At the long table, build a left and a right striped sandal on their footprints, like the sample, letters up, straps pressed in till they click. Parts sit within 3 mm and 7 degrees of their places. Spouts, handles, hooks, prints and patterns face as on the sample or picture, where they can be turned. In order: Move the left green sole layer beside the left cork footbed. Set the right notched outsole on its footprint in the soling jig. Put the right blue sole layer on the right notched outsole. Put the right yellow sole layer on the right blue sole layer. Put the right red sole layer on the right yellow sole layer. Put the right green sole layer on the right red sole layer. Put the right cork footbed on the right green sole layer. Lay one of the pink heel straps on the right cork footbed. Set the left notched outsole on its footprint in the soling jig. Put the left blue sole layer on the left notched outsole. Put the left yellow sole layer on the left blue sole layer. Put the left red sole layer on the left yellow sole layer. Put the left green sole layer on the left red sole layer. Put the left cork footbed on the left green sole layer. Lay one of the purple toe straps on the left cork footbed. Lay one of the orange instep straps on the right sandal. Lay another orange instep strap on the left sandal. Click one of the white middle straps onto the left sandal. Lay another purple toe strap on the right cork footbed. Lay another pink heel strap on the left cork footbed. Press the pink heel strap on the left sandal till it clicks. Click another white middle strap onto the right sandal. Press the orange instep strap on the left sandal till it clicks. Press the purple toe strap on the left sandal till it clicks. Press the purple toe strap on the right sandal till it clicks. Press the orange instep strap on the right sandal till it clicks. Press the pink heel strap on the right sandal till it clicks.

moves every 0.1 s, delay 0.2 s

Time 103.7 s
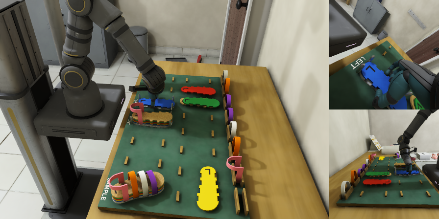C538 R490658464496600501509499600030t512509591i513568592m505537558e441555452

R500498499m500500503
R500494499
R501488497500501500500m500500501
R503481494500502500500
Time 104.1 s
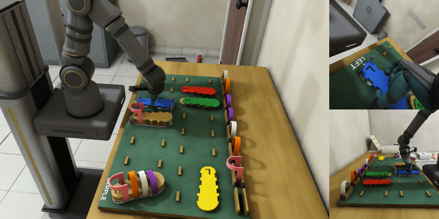C538 R490658464496600501509499600031t513509591i513570592m505537561e441555452

R507477485500507499500
R513478472500513499500
R520483457500520498500
R526490444500526497500
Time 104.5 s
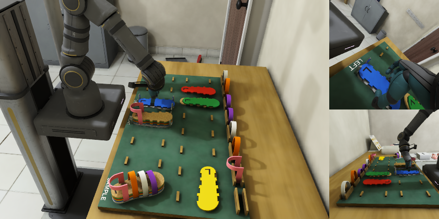C538 R491652462497600501513499599031t513509591i513570592m505537562e437554452

R530495436499530497500
R532498431499532496500
R532499429499533496500e524507491
R532500427500534496500
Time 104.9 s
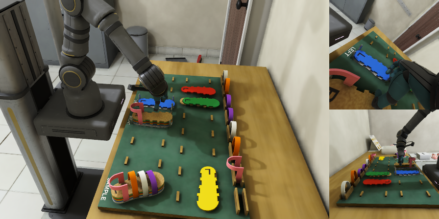C538 R499649445500600502539498592031t513509591i513570592m505537562e437554450

R533500427500534496500
R533500427500534496500
R533500428500534496500
R533500428501534496500
